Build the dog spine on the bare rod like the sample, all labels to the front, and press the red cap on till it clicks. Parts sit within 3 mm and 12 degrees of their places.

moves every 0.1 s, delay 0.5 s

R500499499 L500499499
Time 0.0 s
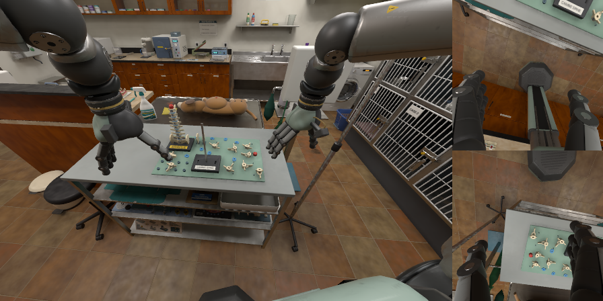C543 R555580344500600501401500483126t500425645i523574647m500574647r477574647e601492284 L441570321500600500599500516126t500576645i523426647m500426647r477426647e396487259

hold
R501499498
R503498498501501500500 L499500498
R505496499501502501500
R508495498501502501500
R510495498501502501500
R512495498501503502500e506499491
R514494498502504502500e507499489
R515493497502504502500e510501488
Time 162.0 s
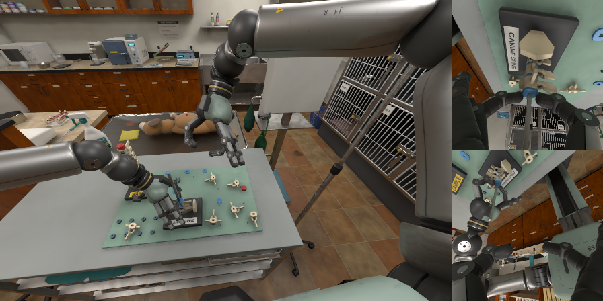C543 R483565321468579447585500448042t500469629i523602629m500529630r477602629e574500308 L456628323552586504487504599017t500521629i523410639m500486631r477409639e368540270

Lt500504500i500492494r500492493
Lt500501500i500494495r500494495
Lr500496497
hold
hold
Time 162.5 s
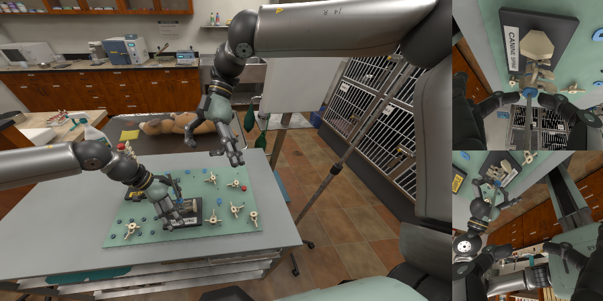C543 R483565321468579447585500448042t500469629i523602629m500529630r477602629e574500308 L456628323552586504487504599027t500525629i523406635m500480631r477406636e368540270

hold
hold
R512500495495506504500 L490489498
R523500492490512508500 L478479498
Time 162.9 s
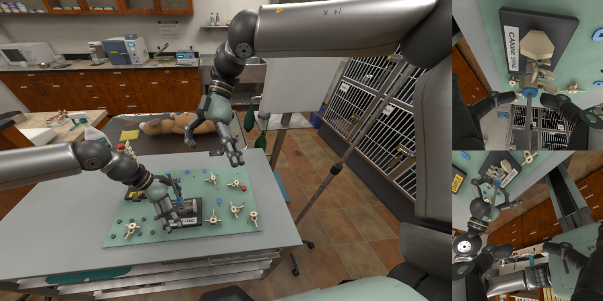C543 R483565321468579447585500448042t500469629i523602629m500529630r477602629e574500308 L456628323552586504487504599034t500527629i523398630m500475631r477398629e368540270

R528500491489514509500 L472474508498503503500
R524499492490512508500 L470474521497505505500t500501500m500498500
R514500495494507504500 L471479536496505507500t500504500m500496500e524474526
R504500498498502501500 L475487547494503510500e537476542
L488500553493493511500e544488549
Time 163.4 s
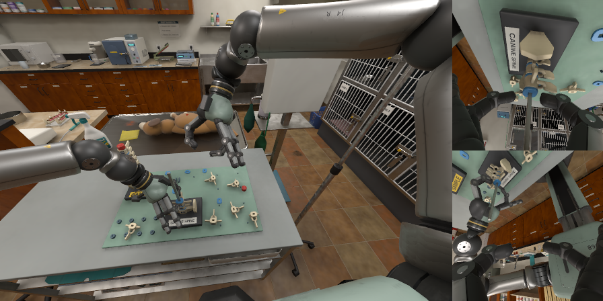C543 R484565320465577446583500445042t500469629i523602629m500529630r477602629e579502309 L455627323552585504487504599034t500527629i523398629m500475631r477398629e368539268

L503513553492482510500e547500549
L519521547492475509500
L534525539492472508500
L546526529493473506500
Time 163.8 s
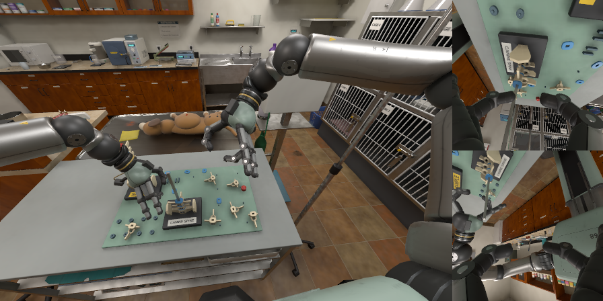C543 R492564318448565445573500431042t500469629i523602629m500529630r477602629e598517309 L441617332546589498492507599036t500527629i523398629m500474631r477398629e369531270

L554524521494477503500
L557522514496481501500
L558522509498483501500
L555522506498485500500
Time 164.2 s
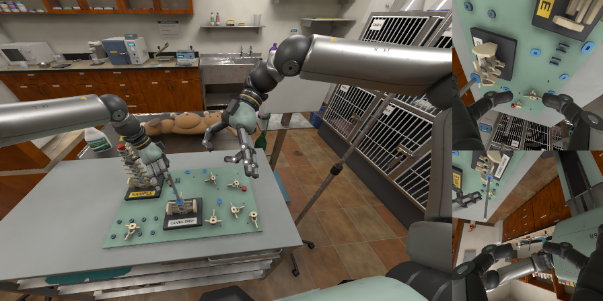C543 R493565318448565444573500431042t500469629i523602629m500529630r477602629e599517308 L441621354534594495470516594041t500530629i523398629m500471631r477398629e389530288

L547522504498488500500
L533523502499492500500
L516520500500496499500
L505512499501498499500
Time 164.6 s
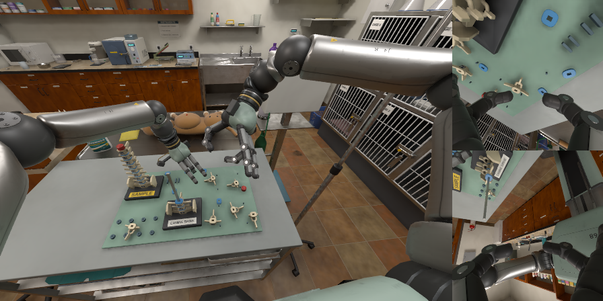C543 R493565318448565444573500431042t500469629i523602629m500529630r477602629e598517308 L462631364530595496439522576041t500530629i523398629m500471631r477398629e408540301

hold
hold
hold
hold
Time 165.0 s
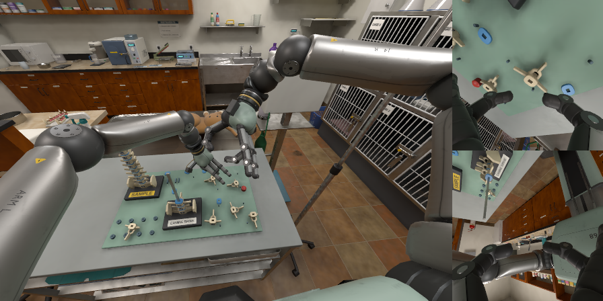C543 R493565318448565444573500432042t500469629i523602629m500529630r477602629e598517308 L483641367530595499426524562041t500530629i523398629m500471631r477398629e422549306

hold
R498500499 L498499499
hold
hold
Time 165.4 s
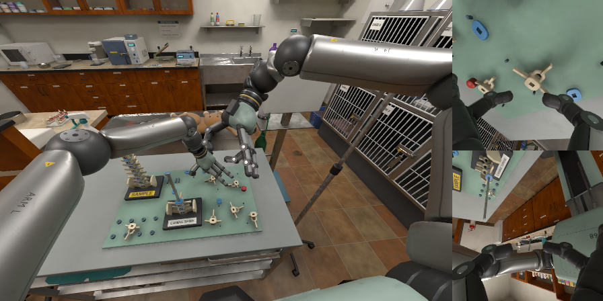C543 R493565318448565444573500432042t500469629i523602629m500529630r477602629e599517308 L485645367531595500425524561041t500530629i523398629m500471631r477398629e423551307

L499499498
R499499498
hold
L499504498
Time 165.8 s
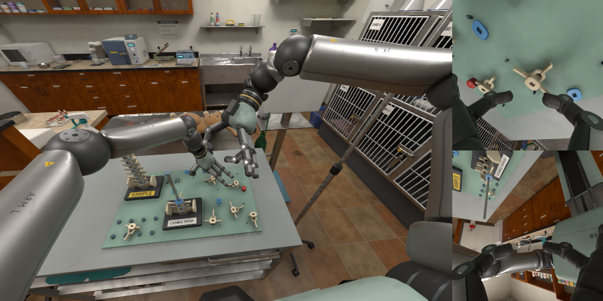C543 R492565318448565444573500431042t500469629i523602629m500529630r477602629e598517308 L484645367531595500425524561041t500530629i523398629m500471631r477398629e422551307

L499513496
L499518496500501500500
L498518497
L499514498t500494500m500504500
Lt500491500m500507500
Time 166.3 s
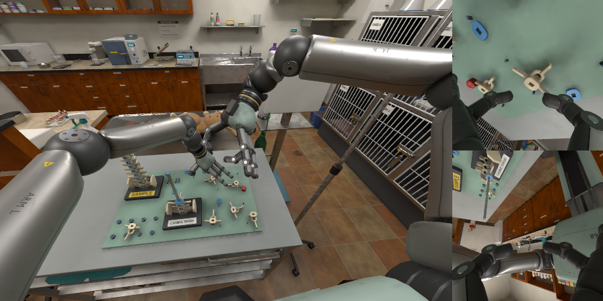C543 R492565318448565444573500431042t500469629i523602629m500529630r477602629e598517308 L484645367531595500425524561041t500530629i523398629m500471631r477398629e422551307

Lt500488500m500510500
Lt500499500m500501499
Lt500500499i500502502m500503498r500501501
Lt500499498i500505504m500506496r500505504
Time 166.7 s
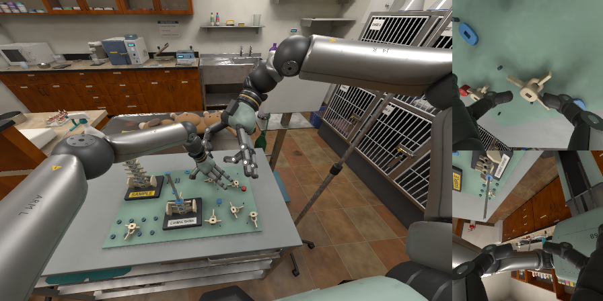C543 R492565318448565444573500431042t500469629i523602629m500529630r477602629e598517308 L484652366531595500425524562041t500530629i523398629m500471631r477398629e423556307

Li500506505r500508506
Lt500498499i500506505m500503499r500507506
Lt500498500i500506505m500502501r500506505
Li500507505r500507505
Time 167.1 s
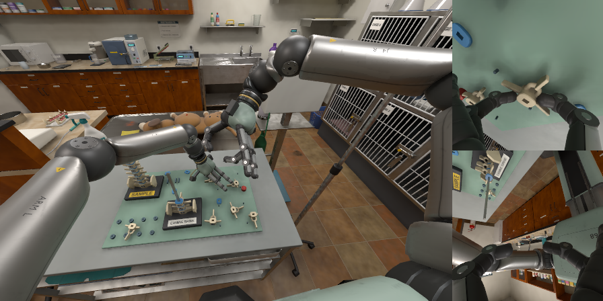C543 R492565318448565444573500432042t500469629i523602629m500529630r477602629e598517308 L484653366531595500425524562028t500523629i523398629m500477631r477398629e423557307

Li500507504m500503500r500502501
R500500499 L499491499t500497500m500504499
R500501499 L499476499t500497499i500505503r500501500e499484500
R500501499 L500459499500507500500m500505498r500504503
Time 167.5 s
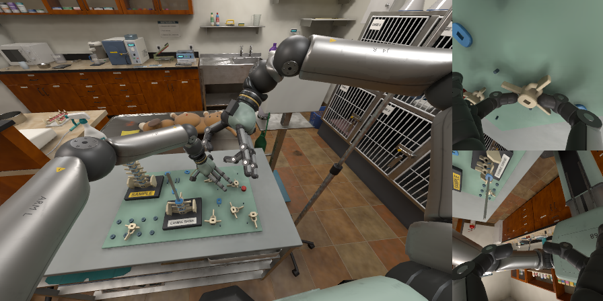C543 R492565318448565444573500431042t500469629i523602629m500529630r477602629e598517308 L484653366531595500425524562027t500524628i523403634m500479629r477404635e423557307

L501446498500519500500i500504502r500506504
L499440495500530499500t500496498i500503502r500506503
L495441490500537499500i500504502m500506498r500503502
R499500499 L490440485500542499500t500495498i500505503m500507498r500504502
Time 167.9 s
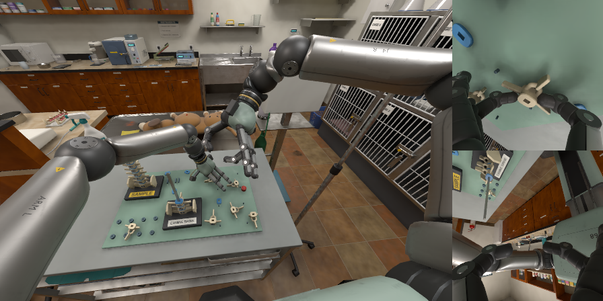C543 R492565318448565444573500432042t500469629i523602629m500529630r477602629e598517308 L484652366531595500425524562026t500523629i523411639m500479630r477408638e423556307

L486442481500543499500i500505503m500508497r500505503
L483445477500543499500t500494498i500504502r500504502
L480447473500542500500i500503501r500504502
L478451468500539500500m500508497
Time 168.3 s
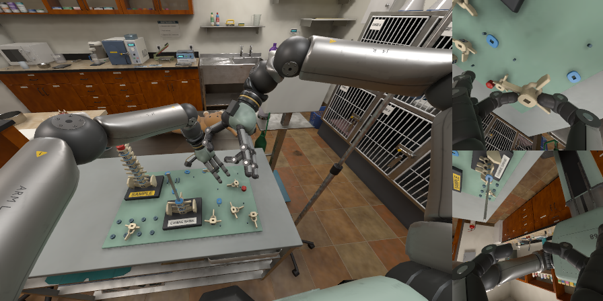C543 R493565318448565444573500432042t500469629i523602629m500529630r477602629e598517308 L484631366530595492444524579026t500523629i523415641m500479630r477413641e426541307

L476456462500536500500
L473462458500532501500t500494497r500502501
L471468454500527501500
L471473453500523501500
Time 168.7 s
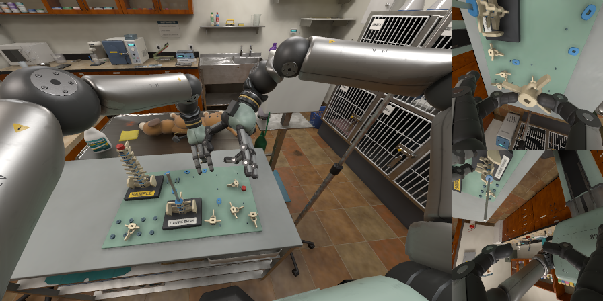C543 R492565318448565444573500432042t500469629i523602629m500529630r477602629e598517308 L478606358521595476503524597025t500523629i523420644m500480630r477418643e436520302

L472480454500520501500
L478491462500516501500e480485480
L486503475499511500500e480501497
L492508488499506500500e487507504
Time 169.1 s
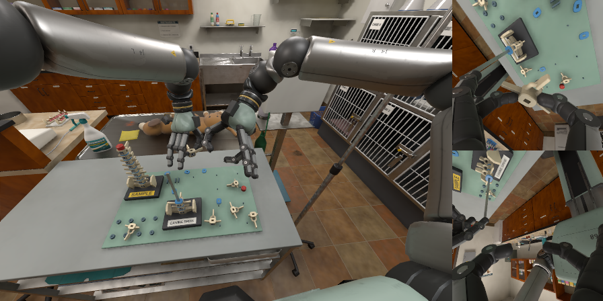C543 R492565318448564444573500432042t500469629i523602629m500529630r477602629e598517308 L468587344505595470553523582025t500523629i523422645m500480630r477420644e437498289

L497506496
hold
hold
hold
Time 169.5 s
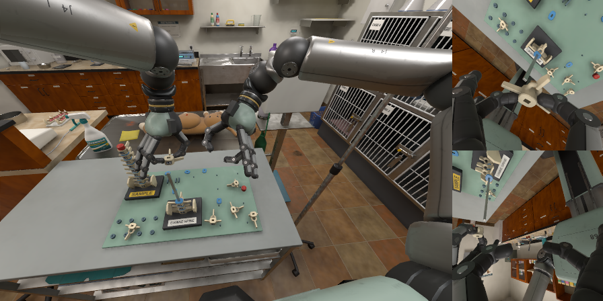C543 R492565318448565444573500432042t500469629i523602629m500529630r477602629e598517309 L457578326494596471575523562025t500523629i523422645m500480630r477421645e428485276

hold
L498502500502501498500
L498505501504501495500
L498507501506501494500
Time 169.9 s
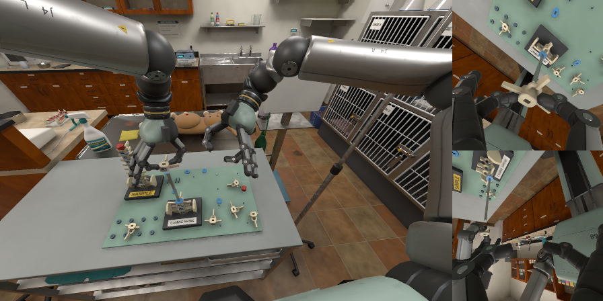C543 R492565318448565444573500432042t500469629i523602629m500529630r477602629e598517308 L455580322493595470578524558025t500523629i523422645m500480630r477421645e424486276

L498507500505502495500
L499507499503501497500
L501507499
L501508499
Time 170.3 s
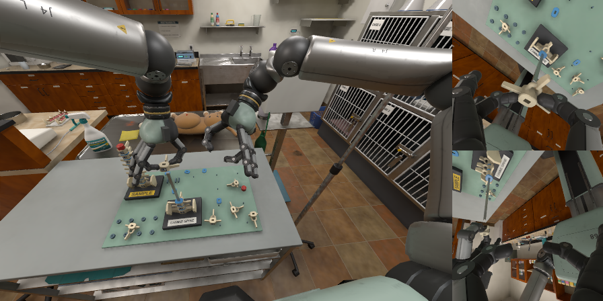C543 R492565318448565444573500431042t500469629i523602629m500529630r477602629e598517308 L454580323493596472578523558025t500523629i523422645m500480630r477421645e423486276

L500509499
L500506498
L499501498
hold
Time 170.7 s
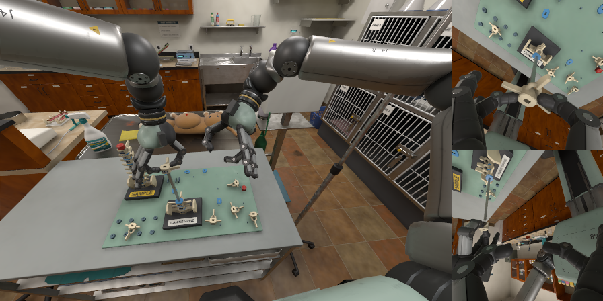C543 R493565318448565444573500431042t500469629i523602629m500529630r477602629e598517308 L455584323500597478581513558025t500523629i523422645m500480630r477421645e414488275

hold
L499510499496499496500i500501501m500507498r500501500
L499522499490499492500t500495497m500506498e490525522
L499531499484498488500m500505499e489538531
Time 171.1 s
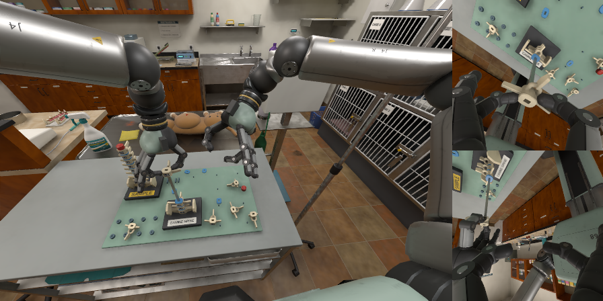C543 R492565318448565444573500431042t500469629i523602629m500529630r477602629e598517308 L455587323500597478581513558025t500523629i523422645m500480630r477421645e413490277

L500536499480497485500t500496498i500499500
L500539499483497487500i500498499m500504499r500498499
L500540498489498492500i500496498r500497498e498540524
L500542498495499496500i500496498r500496498e497539520
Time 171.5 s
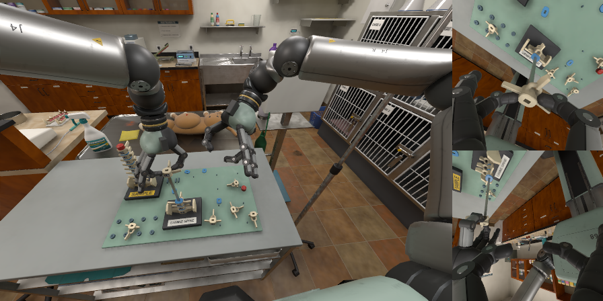C543 R492565318448565444573500432042t500469629i523602629m500529630r477602629e598517309 L455589324502597476581513558025t500523629i523422645m500480630r477421645e412492278

L500543498i500495497m500504498r500495497e498535516
L500536498i500495497r500495498
L500526498t500497499i500498499m500503499r500497499
L500513498t500499500i500501501m500501500r500501501
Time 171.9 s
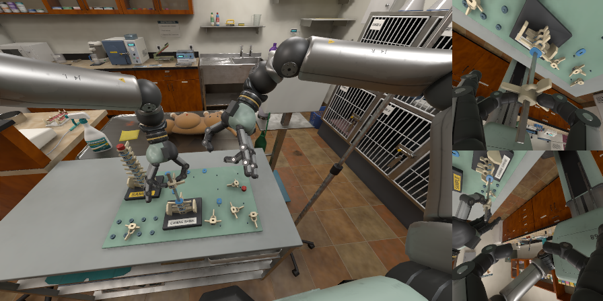C543 R492566318448565444573500431042t500469629i523602629m500529630r477602629e598517308 L455604323521585452581513557025t500523629i523421645m500479631r477422645e409509290

Lt500501500i500503502m500500501r500504502
L500500498m500499500
Lt500501500
Lt500502500m500499500
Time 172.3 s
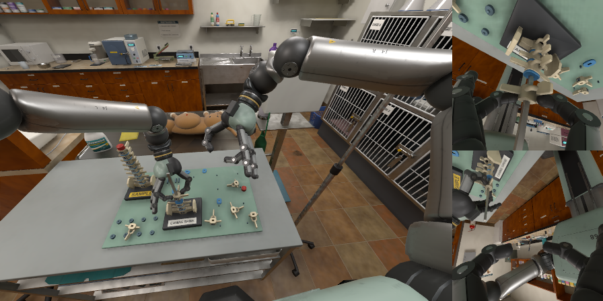C543 R493565318448565444573500431042t500469629i523602629m500529630r477602629e598517308 L455622322524582448581513557025t500522629i523417642m500479631r477417642e408523297

Lt500504500m500497500
Lt500509501i500493496m500492499r500493496
Lt500507500i500487492r500487492
Lt500504500i500484490m500495500r500484490
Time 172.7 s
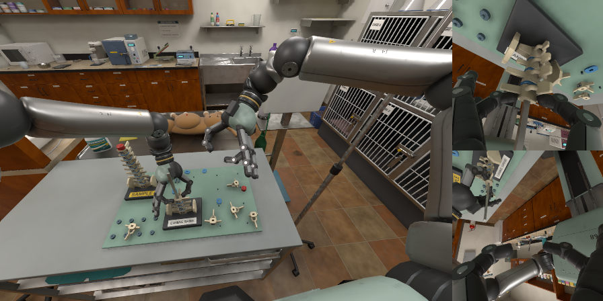C543 R493565318448565444573500431042t500469629i523602629m500529630r477602629e598517308 L455626323524582448581513558027t500523629i523418643m500478631r477418643e407525298

Li500487491r500486490
Li500491493r500491493
Li500495495r500494495
Li500497497r500496497
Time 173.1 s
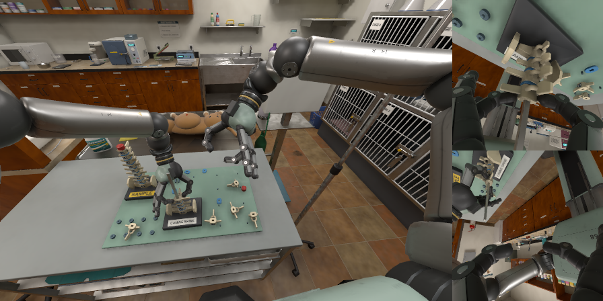C543 R493565318448565444573500432042t500469629i523602629m500529630r477602629e598517308 L455626323524582448581513558033t500527629i523417643m500476631r477418643e407525298

Li500497497
hold
hold
R488500488502510497500 L497486504e503498500
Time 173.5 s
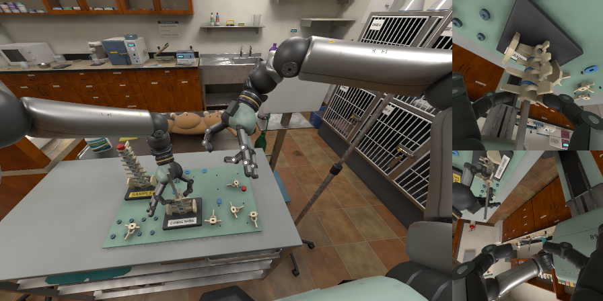C543 R492565318448565444573500431042t500469629i523602629m500529630r477602629e598517308 L455626323524582448581513558042t500531629i523401632m500470631r477402632e407525298

R474500476505522494500 L494474511500498500500i500496496e506493500
R464499467507531492500 L494477525500493499500
R460498463507535490500e489484499 L497487539500488498500t500498500i500497498m500502500
R464499469505530491500e477476501 L499501551500482498500i500498498m500503499
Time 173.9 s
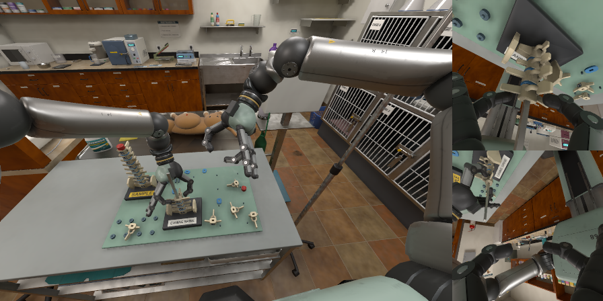C543 R492565318448565444573500432042t500469629i523602629m500529630r477602629e598517308 L455626323524582448581513558042t500531629i523400632m500470631r477398629e407525298

R473500479503522494500e474478502 L502511559501477499500t500496499i500501500m500507498r500504503
R485500490501512497500 L508517561503472501500t500499500i500499499m500501499r500500499
R496500496500504499500 L515520559505468502500r500499499
L521523554506465504500m500498501
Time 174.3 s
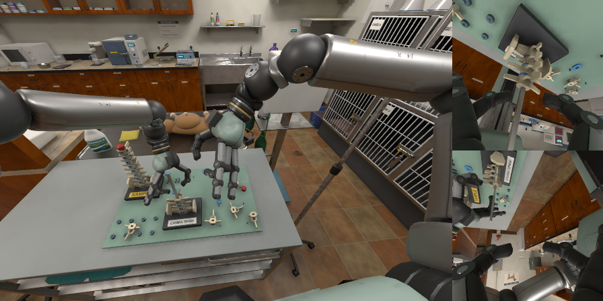C543 R480566309439573469545500411042t500469629i523602629m500529630r477602629e601519308 L453618332528582450576512563042t500531629i523400631m500470631r477398629e409523298

L526526549506463506500
L528531541505462506500
L527535532504464504500
L518534519503475502500
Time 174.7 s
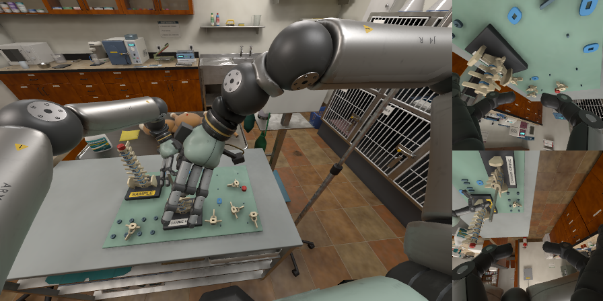C543 R471566302439579488519500402042t500469629i523602629m500529630r477602629e593510308 L457623357544583466549510587036t500528629i523399630m500475630r477400631e420535304

L509529508502487500500
L504518502502495500500
hold
hold
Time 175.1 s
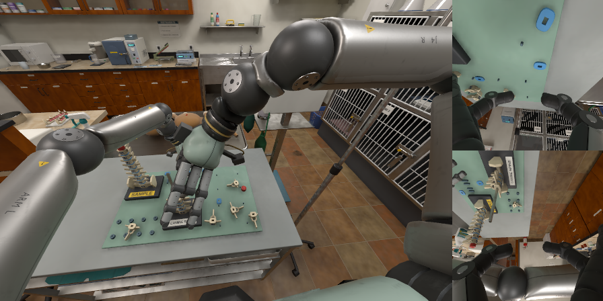C543 R471566301439579488519500402042t500469629i523602629m500529630r477602629e592510308 L468636378548588497496505600038t500529629i523398629m500473631r477397629e420551306

hold
hold
L500499498
L500504497
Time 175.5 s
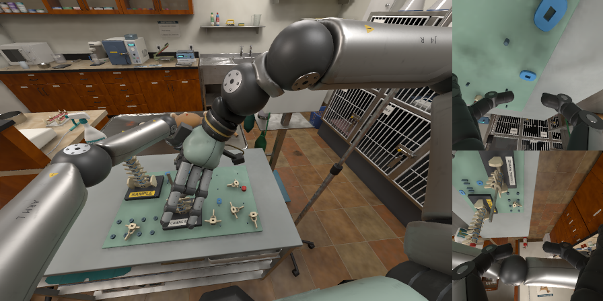C543 R471566301439579488519500402042t500469629i523602629m500529630r477602629e592510308 L472646382546588508478503598038t500529629i523398629m500473631r477397629e420560305

L499512496500501500500
L499518496
L499518497
R500499499 L499513498t500496500m500503500
Lt500494500m500505500
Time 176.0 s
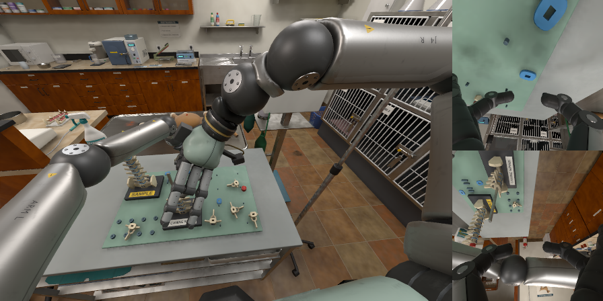C543 R471566301439579488519500402042t500469629i523602629m500529630r477602629e592510308 L472646382546588508478502598038t500529629i523398629m500473631r477397629e419560306

Lm500505500
Li500501501m500505500
Lm500505500
Lt500498500m500505500
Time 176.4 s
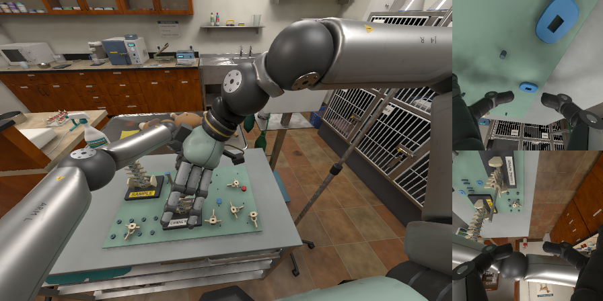C543 R471566301439579488519500402042t500469629i523602629m500529630r477602629e592510308 L472652382547588507480503598038t500529629i523398629m500473631r477397629e421564306

Lt500498500m500505500
Lt500497500m500505500
Lt500496500m500505500
Lt500499499i500501501m500503499r500501501
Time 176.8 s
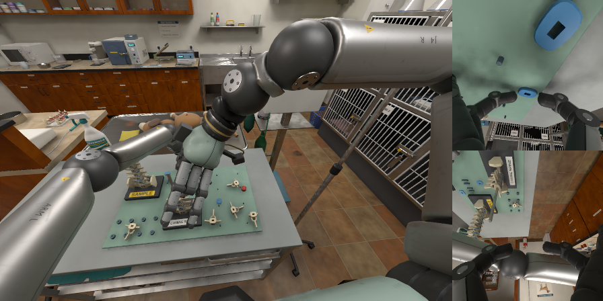C543 R471566302439579488519500402042t500469629i523602629m500529630r477602629e592510308 L472654382547588507479503598028t500524629i523397628m500478631r477397629e422565306

Lt500498498i500505504m500506497r500506505
Li500506505m500506496
Lt500496498m500507496r500506505
Li500506505r500506505
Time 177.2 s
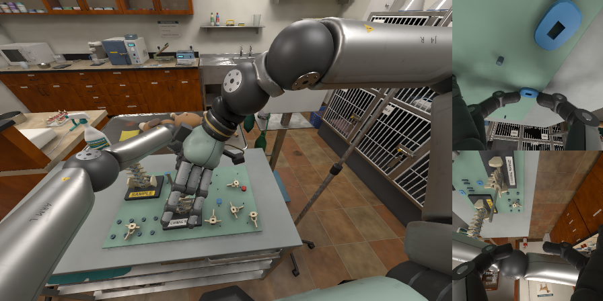C543 R471566302439579488519500402042t500469629i523602629m500529630r477602629e592510308 L472654382546588507479503598022t500522629i523397629m500482631r477397629e422565306

Lt500495498i500506505m500506497r500506505
Lr500507505
hold
R499499499 L500492499
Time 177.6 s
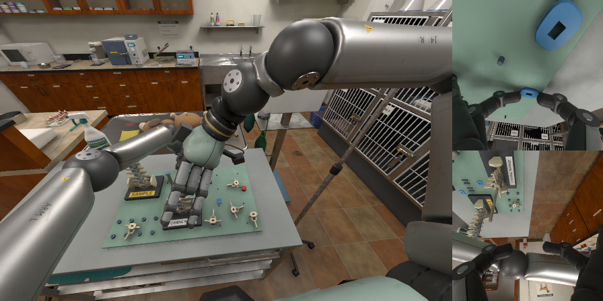C543 R471566302439579488519500402042t500469629i523602629m500529630r477602629e592510308 L472654382547588507479503598022t500523629i523398629m500483631r477402633e422565306

R498498499 L499477498501501500500i500506505r500504502
R498497499 L493462494501505502500t500496498i500506505m500506498
L484451487500511505500i500506505m500504498
L479448479500518506500i500506504r500499499
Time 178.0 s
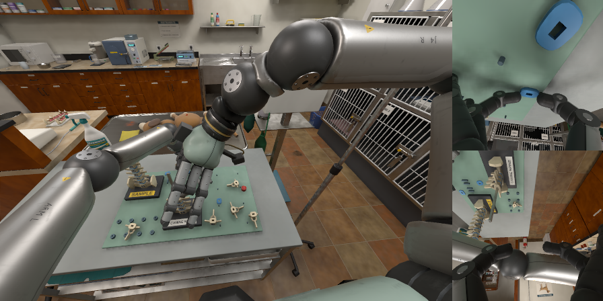C543 R471566302439579488519500402042t500469629i523602629m500529630r477602629e592510308 L472654382546588507479504598022t500523629i523398630m500483631r477409638e422565306

L478448472500525506500i500502502r500497498
L482451466500531505500i500499499m500505498
L489452463500535503500i500501500m500506497r500499500
L495453461500538502500i500501501r500501501e513451493
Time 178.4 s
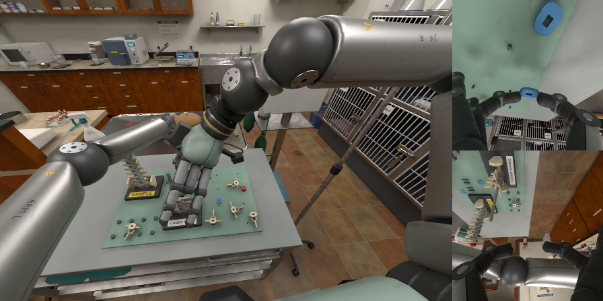C543 R471565302439579488519500402042t500469629i523602629m500529630r477602629e592510308 L470643380545589505485502599022t500522629i523404635m500483631r477413641e418559305

L499453458499540500500t500496498i500504502m500507497r500504502e518449490
L499454455498539499500i500505503
L499456455498536499500i500503502r500504502
L497457454497533498500i500504502r500503502
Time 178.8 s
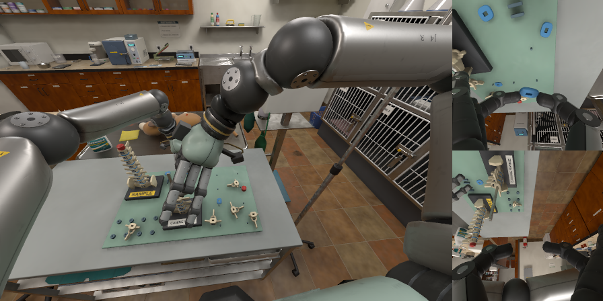C543 R471565302439579488519500402042t500469629i523602629m500529630r477602629e592510308 L461621368536593490524501597022t500522629i523407637m500483631r477411639e414540304

L494459452496530498500e519453476
L492462453495525498500e518456474
L491468456494520498500i500503502
L492481464495516498500
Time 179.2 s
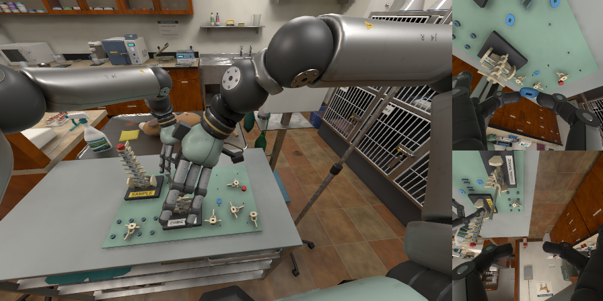C543 R471565302439579488519500402042t500469629i523602629m500529630r477602629e592510308 L459601350524593472573502568022t500522629i523412640m500483631r477415641e418519299

L495498476496511499500
L497506487t500496499i500501500m500506497
L499504495499502500500t500497499i500498498m500505498r500497498
Li500495497r500495497
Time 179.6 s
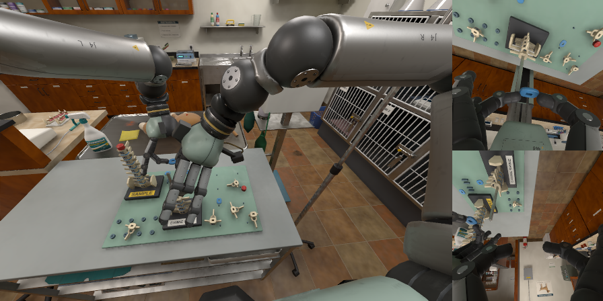C543 R471565302439579488519500402042t500469629i523602629m500529630r477602629e591510308 L456584331512590459594502533022t500522629i523415642m500483631r477417643e422499288

L500499498i500494496r500494496
Li500495497r500495497
hold
L500500499500499500500
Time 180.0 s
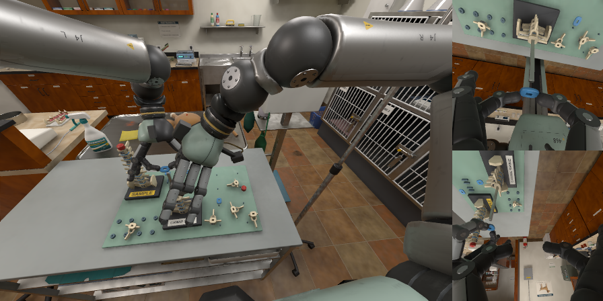C543 R471565302439579488519500402042t500469629i523602629m500529630r477602629e591510308 L454583322507588454598502520021t500522629i523418643m500483631r477417643e423493283

L500501500501496500500
L501502500502492499500i500498499r500499499
L501503499503490499500
L500505499503490499500
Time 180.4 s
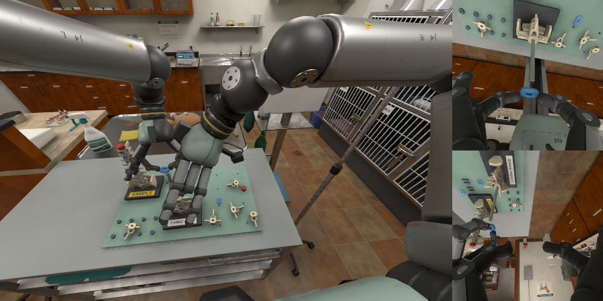C543 R471565302439579488519500402042t500469629i523602629m500529630r477602629e591510308 L454583322507588454598502519021t500522629i523412639m500483631r477411639e423493283

L500506499502494499500
L501507499
L501508499
L501507499
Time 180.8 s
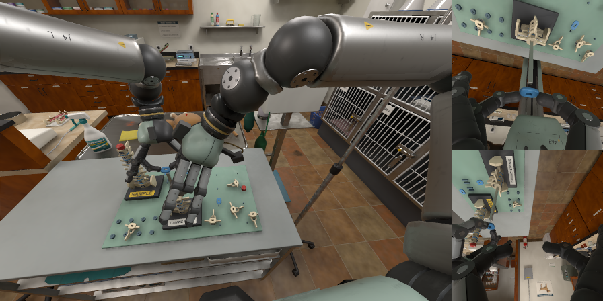C543 R471565302439579488519500402042t500469629i523602629m500529630r477602629e591510308 L454583322511589456596501527021t500522629i523410639m500483631r477410639e419494283

L500504498
hold
hold
hold
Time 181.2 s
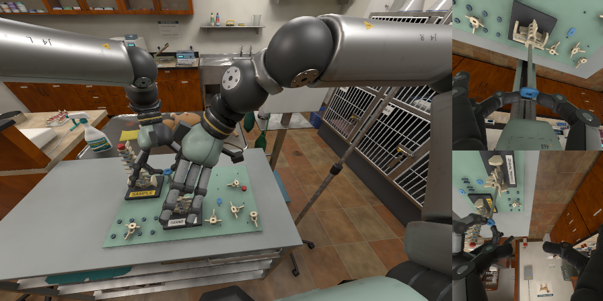C543 R471565302439579488519500402042t500469629i523602629m500529630r477602629e592510308 L455587323515590459594500534021t500522629i523409638m500483631r477410638e411498283

hold
hold
hold
L501500498
